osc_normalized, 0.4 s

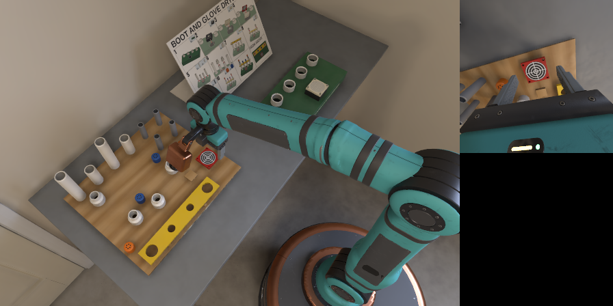R 625 153 78, 0 0 -100, -98 -22 0, 78. Base. Camera 156 432 989, 40 -30 -87, -60 -80 0

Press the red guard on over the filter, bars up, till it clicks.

[0.006, 0.035, -0.073, -0.005, 0.000, 0.025, -0.42, 0.000, 0.000, 0.000]
